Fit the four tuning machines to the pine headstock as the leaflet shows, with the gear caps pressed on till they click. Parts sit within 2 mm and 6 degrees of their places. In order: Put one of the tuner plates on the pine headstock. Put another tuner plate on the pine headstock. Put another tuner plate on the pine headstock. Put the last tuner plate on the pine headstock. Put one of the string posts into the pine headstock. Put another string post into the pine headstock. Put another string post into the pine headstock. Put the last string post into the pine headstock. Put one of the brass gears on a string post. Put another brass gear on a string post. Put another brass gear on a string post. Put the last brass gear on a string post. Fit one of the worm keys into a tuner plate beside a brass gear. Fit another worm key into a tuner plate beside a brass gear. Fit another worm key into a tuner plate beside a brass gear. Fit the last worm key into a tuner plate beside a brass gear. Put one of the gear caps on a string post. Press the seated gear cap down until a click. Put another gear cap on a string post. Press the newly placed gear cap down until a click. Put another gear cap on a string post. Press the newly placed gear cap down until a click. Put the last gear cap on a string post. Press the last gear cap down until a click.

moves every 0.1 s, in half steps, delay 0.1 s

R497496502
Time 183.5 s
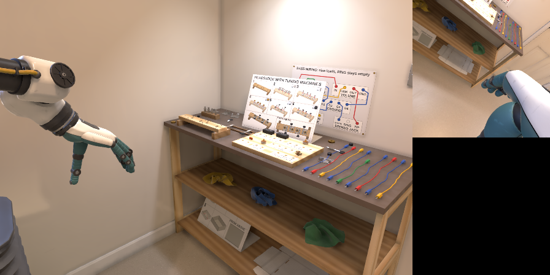C520 R439573396500600500582500557096t515488623i521606624m504606625r487607622l472604602e391500311

Rm500498500
Ri498500500m500481499r500489501l500498501
R498498501i496500500m500456485r500458494l502476507
Ri495500500m502445462r502437467l506446496
Rm502459456r503450448l507439468
Ri498500500m502483469r502477457l505462455
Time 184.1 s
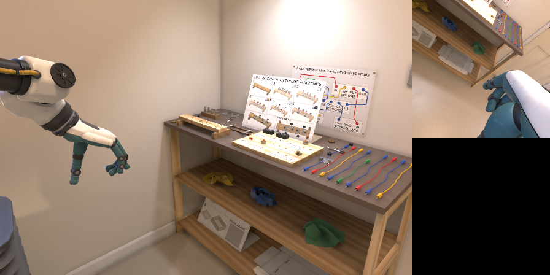C520 R439573396500600500582500557073t515488623i516605624m505548591r489543590l477549597e391500311

Rl501489465
Rm500499494l500500486
Rm500500496r500500498l500501494
Rm500500497r500500498
R495496504501500502500r500500498
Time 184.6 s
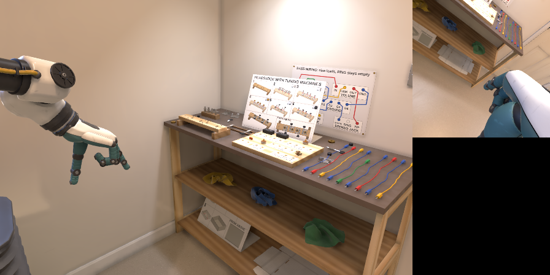C520 R439573396500600500582500557072t515488623i515605624m506544575r490539569l478539561e391500311

R492498506502502503500r500500498
R489498509505504506500
R484498512506506511500r500500498
R482498516510508515500r500501499
R482498519511510517500r500501499
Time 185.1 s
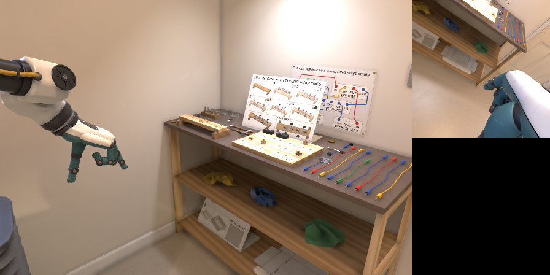C520 R436573398492600505584504554072t515488623i515605624m506544575r490539567l478539560e392500312

R479498522513512520500
R474496525513514523500
R472494529515514526500
R473492531518516529500
R473490534519520534500
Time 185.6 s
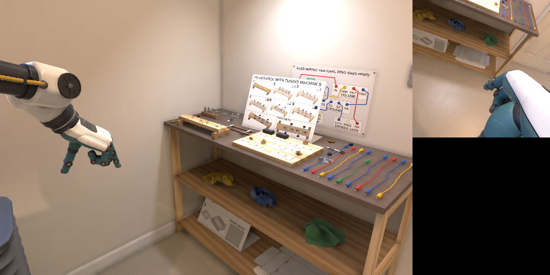C520 R429572405473594519588516544072t515488623i515605624m506544575r490540566l478539560e394500313

R474486535518524536500
R475482540520526538500
R478480543521528540500
R482478542522530541500
R488474543522532544500
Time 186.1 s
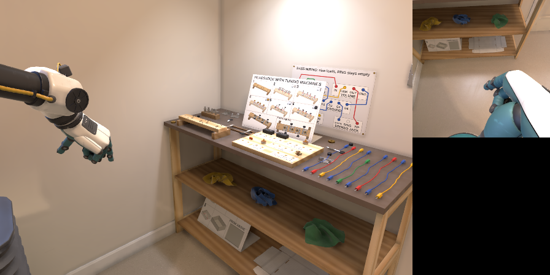C520 R423568416452576543587540528072t515488623i515605624m506544575r490540566l478539560e397499316

R492472545521534547500
R499470544521536550500
R506470543521540552500
R515468542521542552500
R524470540519544554500
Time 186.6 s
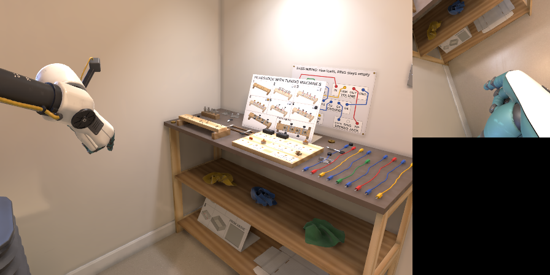C520 R424560428445542572569571511072t515488623i515606624m506544575r490540566l478539560e401499320

R531472537519546556500
R540476535519548559500
R548480529517550558500
R555486525516552559500
R562494520514552560500
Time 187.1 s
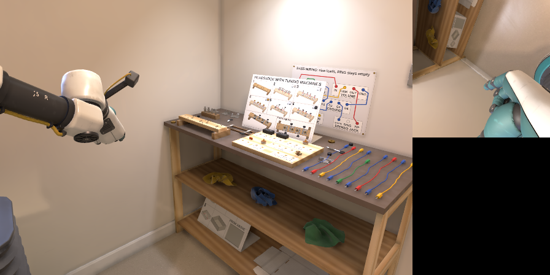C520 R437553436470506595528596503072t515488623i515605624m506544575r490540566l478539560e406501323

R567502514513552561500
R572510507511554563500
R574518500510556561500
R572528494508556562500
R569538487508556562500
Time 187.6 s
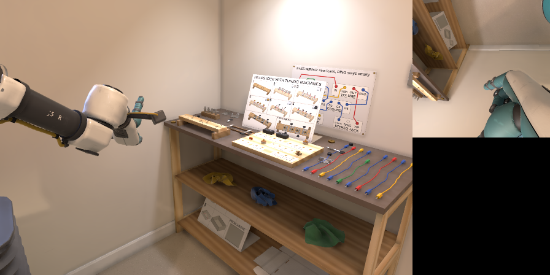C520 R458557437518493598476596512072t515488623i515606624m506544575r490540566l478539560e411502327

R566544481508556562500
R564548475507556561500
R570540463507560558500
R587506439511572553500
R604458408517582548500
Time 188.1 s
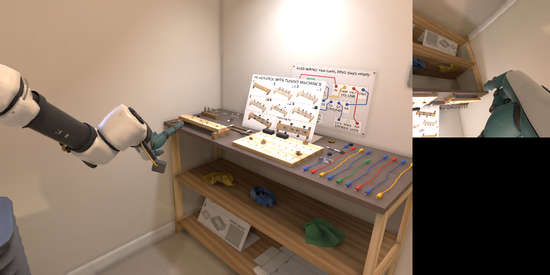C520 R479567428566508575444572541072t515488623i515606624m506544575r490540566l478539560e414504329

R601424385523586543500e469518428
R582420377526582543500
R560428379530576548500
R536444390533568548500
R519456401534562552500
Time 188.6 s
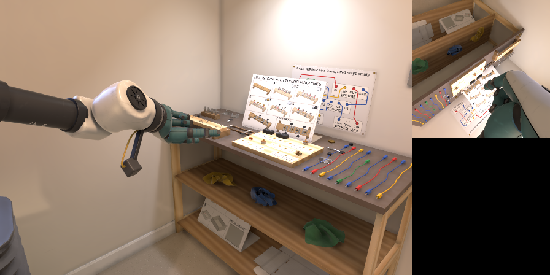C520 R499553396592531523466536587072t515488623i515606624m506544575r490540566l478539560e406510311

R505474412533556555500
R492496425531554562500
R485518438528552565500
R482526451524550563500
R478528462520546561500
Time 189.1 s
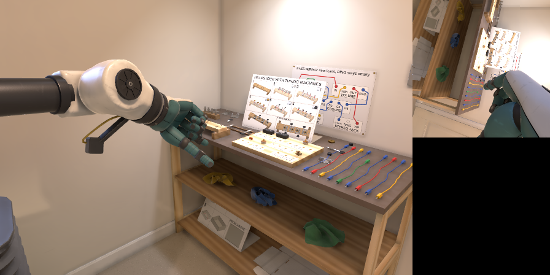C520 R497556377568574498502501600072t515488623i515606624m506544575r490540566l478539560e403514305

R474524470519542556500
R471518477516538553500
R471514482514534547500
R472508487512532541500
R471506489510528535500
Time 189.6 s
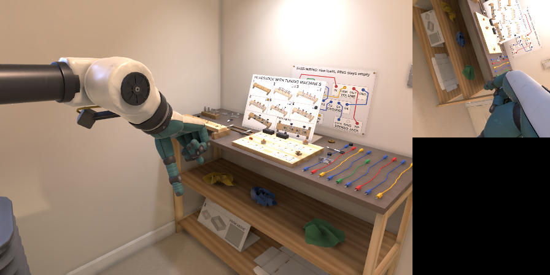C520 R489562371527596495536495593072t515488623i515606624m506544575r490540566l478539560e402512307

R475502491509524531500
R478500494508520527500
R480498498507516522500
R483498498505512519500
R487498500503510513500
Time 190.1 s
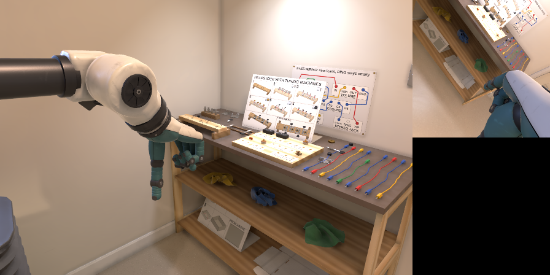C520 R484564370504600499552499586072t515488623i515606624m506544575r490540566l478539560e402511307

R492496499502506509500
R493496501
hold
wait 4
R496494501
R494494502
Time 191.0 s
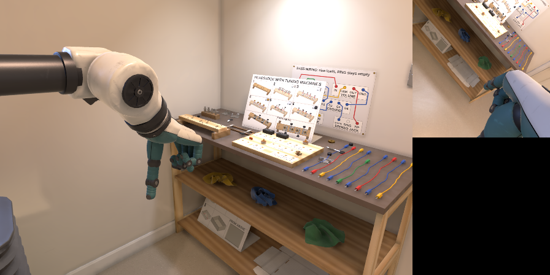C520 R483564369500600500554500584072t515488623i515606624m506544575r490540566l478539560e402510308

hold
hold
hold
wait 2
R497498500e505502493
Re507498489
